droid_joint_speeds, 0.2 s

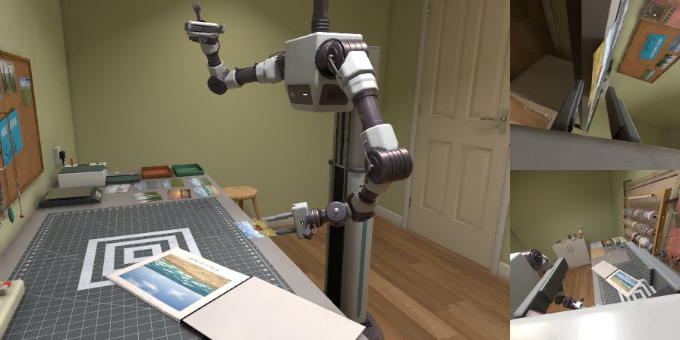R joints 68 51 -19 117 -54 34 -85, 439 -96 662, 7 100 -7, 100 -7 4, 104. L joints -3 39 -94 87 67 8 -55, 292 135 6, 87 -44 -24, 21 -11 97, 38. Torso joints 801. Camera 718 1201 455, -32 -92 -22, -94 33 0

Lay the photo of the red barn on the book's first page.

[0.00, 0.00, 0.01, 0.01, 0.00, 0.00, 0.01, 0.00, 0.11, -0.06, 0.04, 0.00, -0.11, -0.10, -0.01, 0.64, 0.000]
